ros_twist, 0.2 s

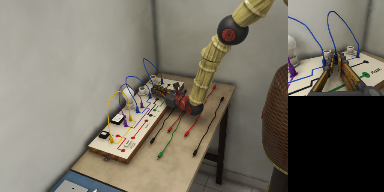R 754 -122 65, 92 -38 -9, -38 -93 1, 12. Base. Camera 145 1004 878, 43 -71 -55, -88 -46 -9

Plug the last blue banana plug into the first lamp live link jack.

twist: {linear: {x: 0.001, y: 0.000, z: -0.011}, angular: {x: 0.00, y: 0.00, z: 0.00}}
gripper: {position: 0.000}
cmd_vel: {linear: {x: 0.000, y: 0.000}, angular: {z: 0.00}}
